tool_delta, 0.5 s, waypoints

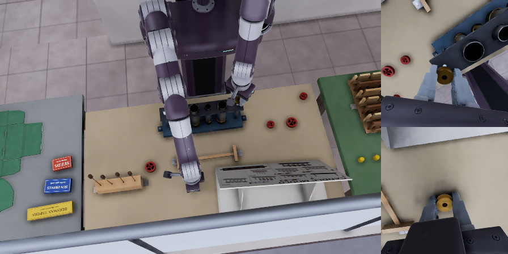R -63 1346 342, 0 100 1, 12 1 -99, 29. L 121 1181 630, 0 100 1, -79 0 61, 28. Base. Camera 2162, -5 91 40, 100 5 0

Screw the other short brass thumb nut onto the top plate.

R500500500500500500490 L500500513500500500472 B500500500
